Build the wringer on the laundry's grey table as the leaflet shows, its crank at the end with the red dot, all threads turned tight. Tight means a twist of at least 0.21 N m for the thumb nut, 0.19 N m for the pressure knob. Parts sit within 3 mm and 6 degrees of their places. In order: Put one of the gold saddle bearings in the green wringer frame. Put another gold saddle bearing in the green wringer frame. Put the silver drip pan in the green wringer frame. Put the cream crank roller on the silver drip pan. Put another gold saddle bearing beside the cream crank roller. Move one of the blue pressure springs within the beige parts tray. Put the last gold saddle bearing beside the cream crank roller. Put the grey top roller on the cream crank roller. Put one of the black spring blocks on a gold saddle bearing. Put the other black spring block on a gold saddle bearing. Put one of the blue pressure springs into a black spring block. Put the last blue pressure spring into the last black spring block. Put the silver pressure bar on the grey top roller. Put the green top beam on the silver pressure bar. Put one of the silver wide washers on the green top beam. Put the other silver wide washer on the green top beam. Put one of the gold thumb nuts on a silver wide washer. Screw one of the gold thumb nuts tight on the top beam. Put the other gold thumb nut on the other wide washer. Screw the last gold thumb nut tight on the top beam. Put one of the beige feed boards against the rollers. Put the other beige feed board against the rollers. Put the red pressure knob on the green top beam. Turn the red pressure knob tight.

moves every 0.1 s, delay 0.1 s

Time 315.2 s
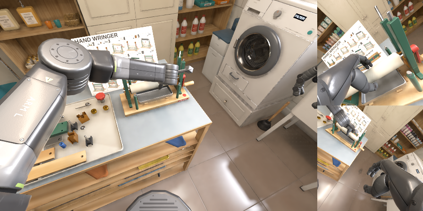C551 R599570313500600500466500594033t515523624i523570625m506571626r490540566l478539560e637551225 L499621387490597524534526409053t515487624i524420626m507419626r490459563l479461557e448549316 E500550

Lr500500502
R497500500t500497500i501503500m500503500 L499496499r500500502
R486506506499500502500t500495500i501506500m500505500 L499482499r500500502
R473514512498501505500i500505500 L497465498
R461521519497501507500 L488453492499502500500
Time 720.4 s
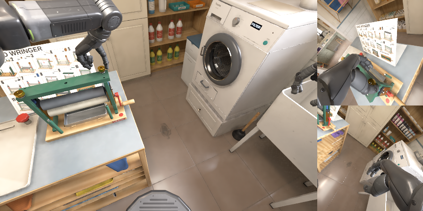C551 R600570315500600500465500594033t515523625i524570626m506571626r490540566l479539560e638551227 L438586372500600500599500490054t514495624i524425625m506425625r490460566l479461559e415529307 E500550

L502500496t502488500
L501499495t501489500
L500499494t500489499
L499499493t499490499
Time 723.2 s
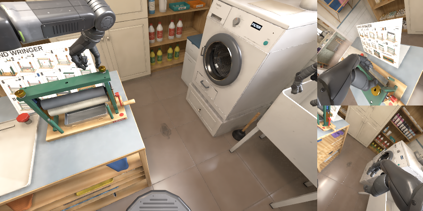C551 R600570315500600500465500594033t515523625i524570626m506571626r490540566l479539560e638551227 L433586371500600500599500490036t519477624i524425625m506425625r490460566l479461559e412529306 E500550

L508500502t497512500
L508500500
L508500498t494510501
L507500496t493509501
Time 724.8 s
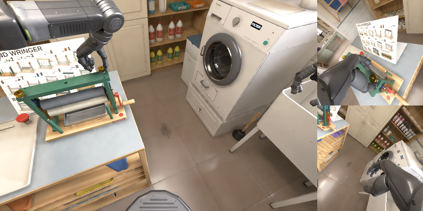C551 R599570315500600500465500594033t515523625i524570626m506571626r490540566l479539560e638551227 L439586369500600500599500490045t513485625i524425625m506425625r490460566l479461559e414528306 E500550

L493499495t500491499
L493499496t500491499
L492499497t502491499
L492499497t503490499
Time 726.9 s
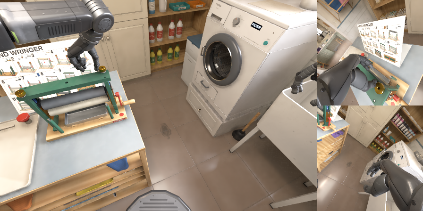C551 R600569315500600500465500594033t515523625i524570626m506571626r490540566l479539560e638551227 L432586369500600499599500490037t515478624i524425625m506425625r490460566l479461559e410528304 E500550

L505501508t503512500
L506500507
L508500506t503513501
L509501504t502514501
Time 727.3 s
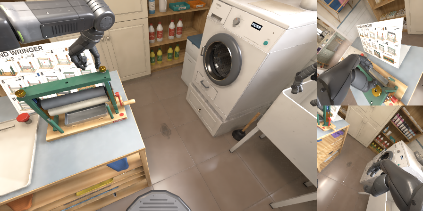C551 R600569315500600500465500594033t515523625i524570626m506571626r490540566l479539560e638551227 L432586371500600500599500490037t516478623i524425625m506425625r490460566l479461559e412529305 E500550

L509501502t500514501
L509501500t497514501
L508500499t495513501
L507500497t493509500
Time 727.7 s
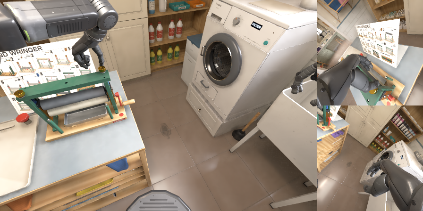C551 R600570315500600500465500594033t515523625i524570626m506571626r490540566l479539560e638551227 L435586373500600500600500490044t522484624i524425625m506425625r490460566l479461559e414529306 E500550

L506499497t493504500
L505500496t493500500
L503499496t494496500
L502500496t496494500
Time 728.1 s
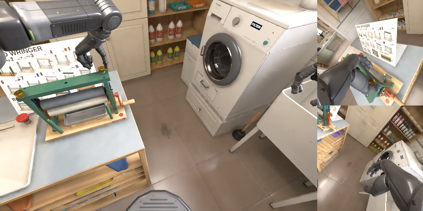C551 R600570315500600500466500594033t515523625i524570626m506571626r490540566l479539560e638551227 L437586372500600500599500490052t515493625i524425625m506425625r490460566l479461559e415529307 E500550

L502499496t497493500
L502499495t497492499
L501499493t497492499
L500499492t497492499
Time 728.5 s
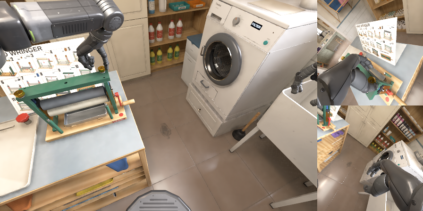C551 R600570315500600500465500594033t515523625i524570626m506571626r490540566l479539560e638551227 L439586371500600500599500490047t515488625i524425625m506425625r490460566l479461559e415529307 E500550

L498499492t497492499
L497499493t497492499
L495499493t497492499
L494499494t497491499e496496497
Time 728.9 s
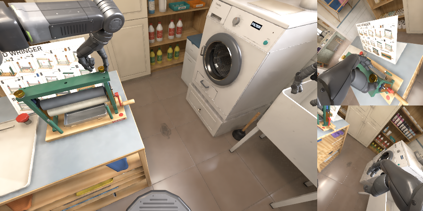C551 R599570315500600500465500594033t515523625i524570626m506571626r490540566l479539560e638551227 L440587369500600500599500490045t515485625i524425625m506425625r490460566l479461559e414529306 E500550

L493499494
L493499495t499490499
L494499497t501490499
Lt502490499
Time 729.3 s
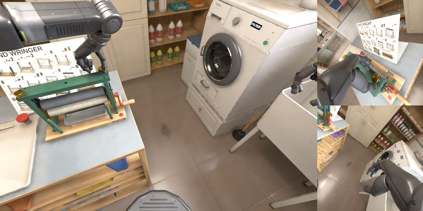C551 R599570315500600500465500594033t515523625i524570626m506571626r490540566l479539560e637551227 L438587367501600500599499489043t511484624i524425625m506425625r490460566l479461559e412528305 E500550

Lt503491499
Lt504491499
Lt505492499
L498499499t504496500i500501500m501501500
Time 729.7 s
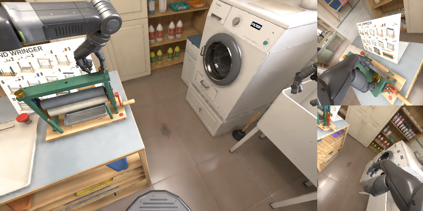C551 R599570315500600500465500594033t515523625i524570626m506571626r490540566l479539560e638551227 L438587367500600499599499489041t511481624i524425625m506425625r490460566l479461559e412528305 E500550

L500499495t504492499i500503499m500503499e500494498
L503499494t504485498i499507499m500507498r500500497l500500498e502492498
L506498499t504477495i499511498m500510497e508493501
L509499506t503482496i499508499r500500497l500500497e514495504
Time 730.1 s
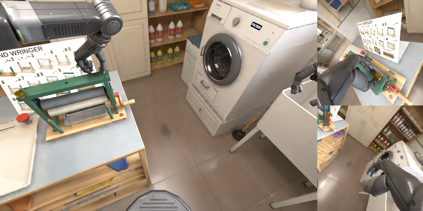C551 R599570315500600500465500594033t515523625i524570626m506571626r490540566l479539560e638551227 L440587365500600500599500489029t514474623i523430625m506430624r490460564l479461558e412526305 E500550

L510498511t501506501i501497501m500497502r500500502l500500502
L509498512t504512503r500500502l500500502
Lt506515503m500495502
Lt504507501r500500501
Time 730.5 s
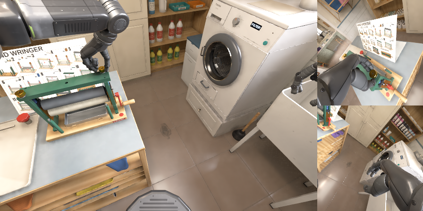C551 R600570315500600500465500594033t515523625i524570626m506571626r490540566l479539560e638551227 L443586369500600500599500489031t514476624i524430625m506430625r490460565l479461559e417526307 E500550

L499499500t500501500
Lt499497500
Lt499495500i500502500m500502500
Lt499493500i500505500m500505500
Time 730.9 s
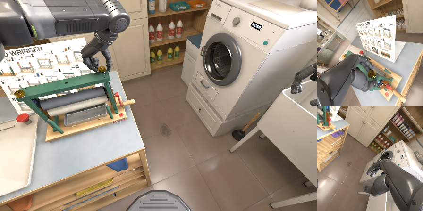C551 R600570315500600500465500594033t515523625i524570626m506571626r490540566l479539560e638551227 L444587369500600499599500490034t515478625i524429625m506429625r490460566l479461559e418526307 E500550

Lt500493500
Lt500494500i500505500m500505500
Lt500495500i499500500m500505500
Lt500497500m500499500
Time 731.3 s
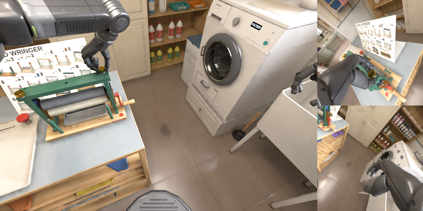C551 R600570315500600500465500594033t515523625i524570626m506571626r490540566l479539560e638551227 L444587369500600500599500490022t515471625i524434626m506434625r490460566l479461559e418526307 E500550

Lt501490497i499506499m500504498r500499499
Lt502481493i499511497m500509496r500500497l500500497
L499500499500502500500l501500497
L498499499500519499500t502481493i499511497m499510496r500500497
L498499500500539499500t502480493r500500497l501499498
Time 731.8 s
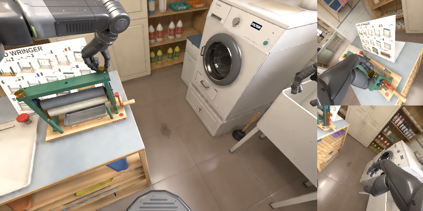C551 R600570315500600500465500594033t515523625i524570626m506571626r490540566l479539560e638551227 L444587369500600499599500487019t516469624i524434625m506435625r491460563l479461557e418526307 E500550

L498499500501552499500i498511497l500500498e459494478
L499499499501555499500t502479493r500500497l500500498
L499499500501556499500t502479492i498511496m501509496r500500497l500500498
L499499500500555499500t502476491i498513496m501511496l500499498e458508473
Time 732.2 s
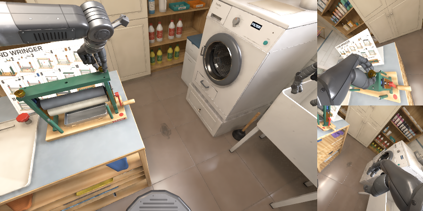C551 R600569315500600500465500594033t515523625i524570626m506571626r490540566l479539560e638551228 L444586369501600499569499427018t516469624i524434625m505436625r491460560l479460554e404524300 E500550

L499499500500555500500t502475490i498514496r499499498l500499498
L500499500501555500500t502473489m500512495l500499498
L500499500501552499500i498514495e473517480
L500499500501548499500r500499499l500499499
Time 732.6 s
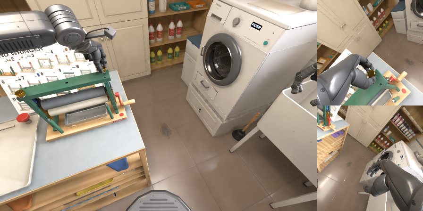C551 R600569315500600500465500594033t515523625i524570626m506571626r490540566l479539560e638551227 L444587369500600499502499400018t516469624i524435625m506436625r490459557l478459552e389529290 E500550

L501499500500545499500t502473489
L501499500500545499500
L502499500501545499500r500499499e498530506
L501498500501548500500e505540515
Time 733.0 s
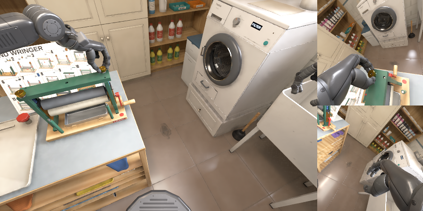C551 R600569315500600500465500594033t515523625i524570626m506571626r490540566l479539560e638551227 L444587369500600499444499417018t515469624i524436625m506436625r490459557l478458551e384535286 E500550

L501499500501549500500
L502499500500537499500
L502498499500519499500
hold
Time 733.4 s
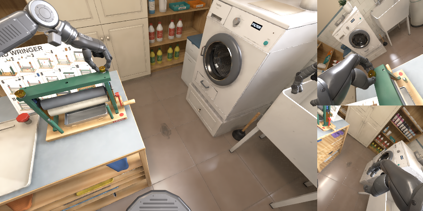C551 R600569315500600500465500594033t515523625i524570626m506571626r490540566l479539560e638551227 L444587369501600500409501459018t516469624i524436625m506437624r490458556l478458551e388547292 E500550

hold
L502499499500524501500
L502499499500543501500
L502498499500538500500
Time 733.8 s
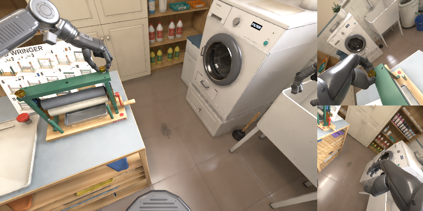C551 R600569315500600500465500594033t515523625i524570626m506571626r490540566l479539560e639551227 L444587369500600500403500477018t516469624i524436625m506437624r490458556l478458551e390548294 E500550

hold
L502498498500505500500
hold
hold
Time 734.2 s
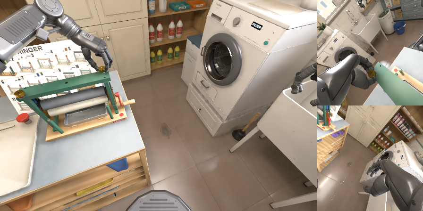C551 R600569315500600500465500594033t515523625i524570626m506571626r490540566l479539560e638551227 L444587369501600500400501501018t518469624i524436625m506437624r490458556l478458551e397549300 E500550

hold
L502498498499505501500
L502498498499509501500t499472489m500510496r500499500
L502498498499508500500
L502498497500504500500
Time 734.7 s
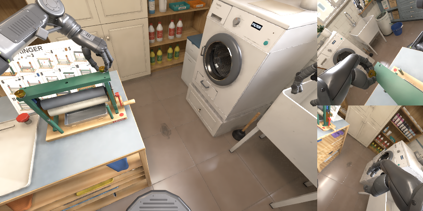C551 R600569315500600500465500594033t515523625i524570626m506571626r490540566l479539560e638551227 L444587369501600500400501508018t518469624i524436625m506437624r490457556l478458551e400549302 E500550

hold
hold
Lt498478492i498510497m500508497
Lt499493498i499504499m500503499
Lt500501500i500499500m500499500
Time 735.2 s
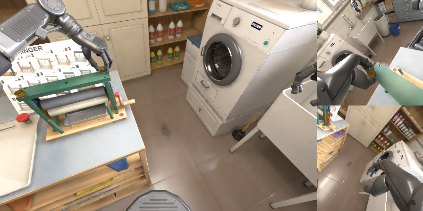C551 R600569315500600500465500594033t515523625i524570626m506571626r490540566l479539560e638551227 L444587369501600500400501510018t517470624i524435625m506437625r490457556l478458551e400549302 E500550

Lt500501500i500499500
Lt500501500i500498500m500497500
Lt500500499i500497500m500497500
Lt500504499i500494500m500494500r500501501l500501501
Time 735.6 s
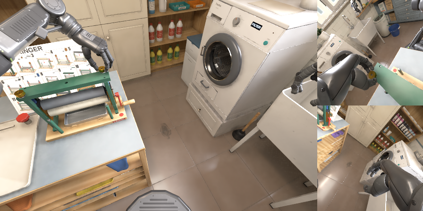C551 R600570315500600500465500594033t515523625i524570626m506571626r490540566l479539560e638551227 L444586369501600500401501510025t517475625i524433625m506434625r490457556l478458551e399549302 E500550

Lt499504499i500496500r500502504l500500503
Lt498504499l500501504
Lt498501500i499500500r500501507
L498500500500496500500l501502505
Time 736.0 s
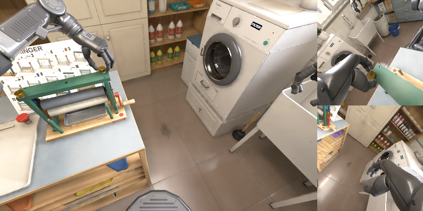C551 R600570315500600500465500594033t515523625i524570626m506571626r490540566l479539560e638551227 L444586369501600500401501510034t516478624i524429625m506430625r490459560l478459554e399549302 E500550

L497500500500476501500r500500504l501502503e478496485
L496500500499454501500r500500502l501501503
L497499498500444500500r500500502e459491465
L498498498501445499500l500500501e468485468
